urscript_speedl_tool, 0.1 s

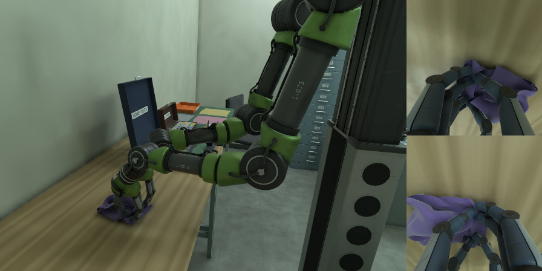R -200 518 789, 1 99 -11, 99 -2 -13, 0, tips 0 -5 146, 12 9 146, -12 7 147. L -218 517 710, 3 99 11, -99 2 13, 0, tips 0 6 145, 12 -12 144, -12 -4 147. Base. Camera 1356, 1 31 95, 100 -5 0

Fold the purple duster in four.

speedl(in_tool([-0.001, -0.001, -0.009, 0.00, 0.00, 0.00]), a=5) # right
rq_move(254) # right
set_thumb([0.000, 0.000, 0.000]) # right
set_index([0.000, 0.000, 0.000]) # right
set_middle([0.000, 0.000, 0.000]) # right
speedl(in_tool([-0.001, 0.001, -0.009, 0.00, 0.00, 0.00]), a=5) # left
rq_move(255) # left
set_thumb([0.000, 0.000, 0.000]) # left
set_index([0.000, 0.000, 0.000]) # left
set_middle([0.000, 0.000, 0.000]) # left
set_base([0.000, 0.000, 0.00])
